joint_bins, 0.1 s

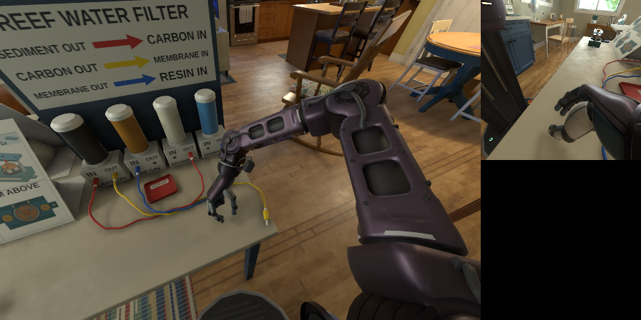R joints 104 27 -127 99 -32 58 130, 363 -42 41, -51 -21 -84, -19 97 -13, 24, tips 13 21 104, 20 58 106, 5 58 105, -8 34 55, -18 33 50. Torso joints 573. Base. Camera 141 -30 495, 67 -15 -73, -23 -97 -1

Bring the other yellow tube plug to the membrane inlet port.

126 129 128 123 129 132 124 77 128 128 128 128 128 128 128 128 128 128 128 128 128 128 128 128 130 112 128
